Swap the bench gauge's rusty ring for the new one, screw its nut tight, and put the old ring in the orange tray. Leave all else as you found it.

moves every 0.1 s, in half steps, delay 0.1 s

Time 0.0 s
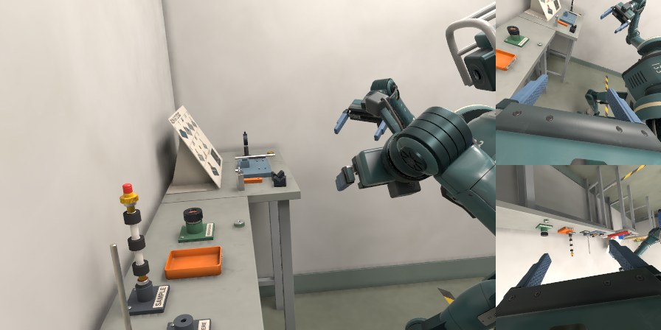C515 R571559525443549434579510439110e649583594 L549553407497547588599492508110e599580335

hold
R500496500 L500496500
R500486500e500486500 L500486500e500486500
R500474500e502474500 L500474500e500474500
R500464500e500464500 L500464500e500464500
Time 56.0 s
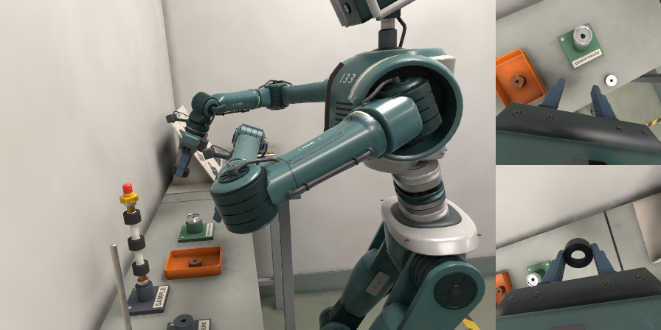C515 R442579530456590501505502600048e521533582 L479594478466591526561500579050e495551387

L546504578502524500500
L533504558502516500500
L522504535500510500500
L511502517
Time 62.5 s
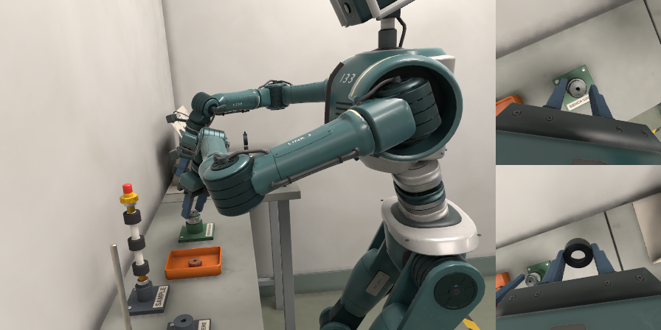C515 R442579530456590500505502600048e521533582 L455596489465590524557500582041e491550403

hold
R504500490502496496500 L500484500
R507502476502490492500 L502468496
R512504461503484486500 L513454479500496498500
R517506449505478482500 L526448457500492498500
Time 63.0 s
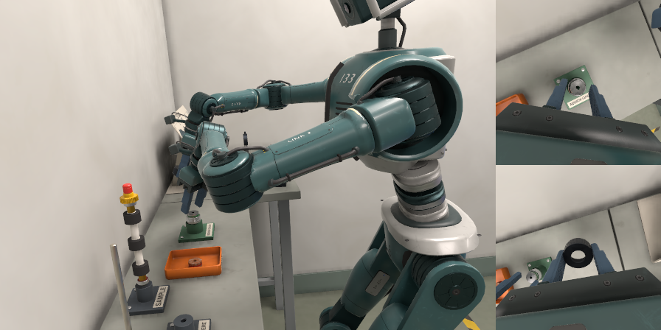C515 R443580526460592500499500600048e520533580 L456591488465590524557500582041e491549402

R519508443505474480500 L539456438498490498500
R521508439505472478500 L548468422498490496500
R521508437505472476500 L552480416498490496500
R521508435505472476500 L554486415498488496500
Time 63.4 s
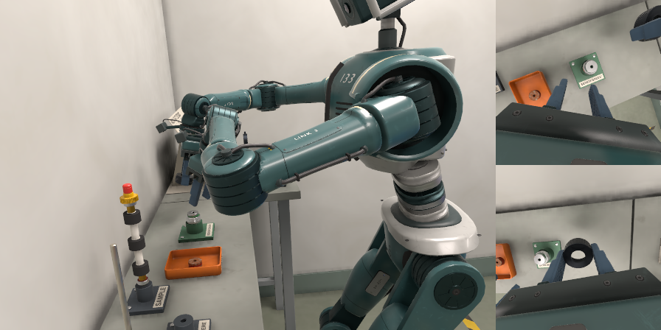C515 R448582513476597497479498598048e513533572 L465582474465591521551500586041e492545391

R521508437505472476500 L550490422498490496500e527486433
R521512437505474478500 L545492432498492496500
R521522433505478482500 L533494448498492496500
R521532431503482486500 L522498465
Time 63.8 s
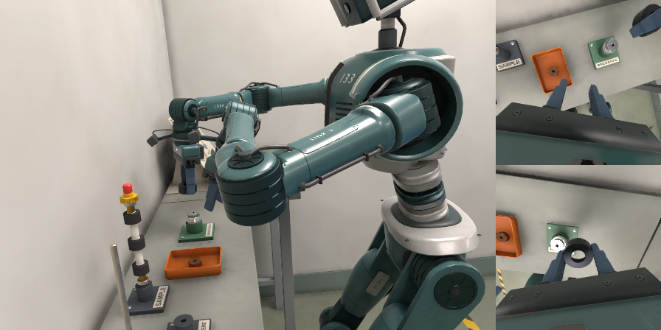C515 R452584499495600499460499591048e505532559 L475580458465592518544499590041e499543375

R515536447502490492500 L511500485
R508534468
R505530486
R502528494498500500500
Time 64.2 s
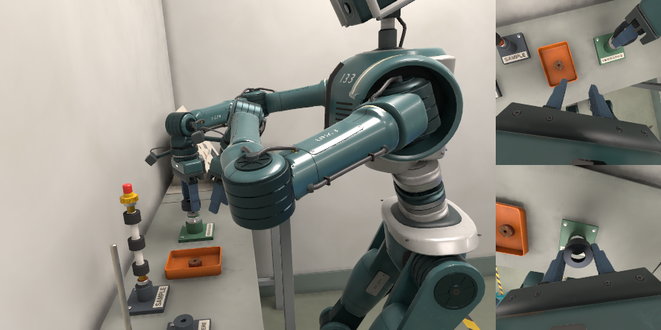C515 R455593489500600500454499589048e502537549 L477579454466592517543499590041e501542371

R500520498
R500512500
R500510502
R500510502
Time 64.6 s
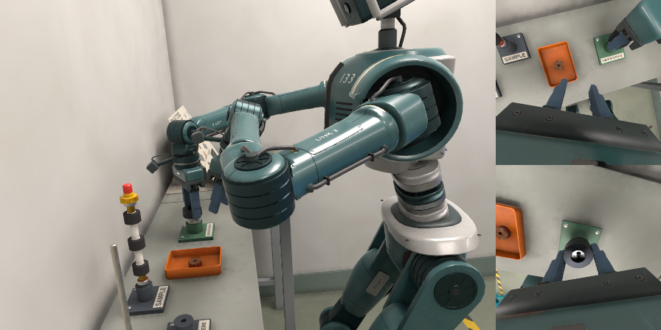C515 R455596488500600500454500589048e502538548 L477579454466592517543499590041e501542371

hold
hold
hold
hold
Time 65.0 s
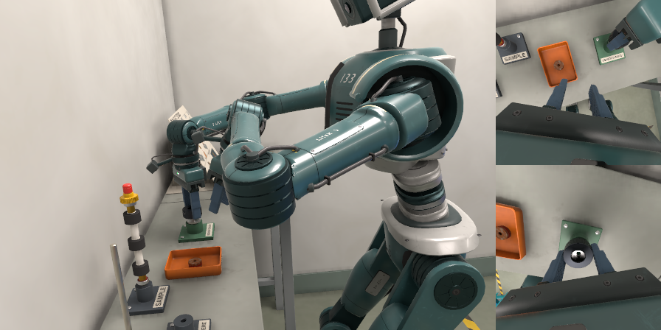C515 R455596488500600500454500589048e502538548 L477579454466592517543499590041e501542371

R500508502
R500506502
R502506502
hold
R500504500
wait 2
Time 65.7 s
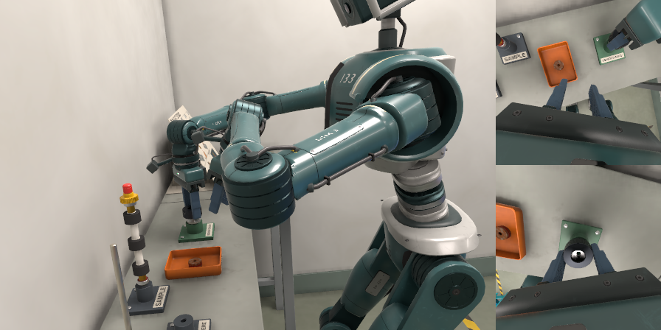C515 R455596488500600500454500589048e502538548 L477579455466592517543499590041e501542371

R498506500
R498506502
R498504502
R498504504
hold
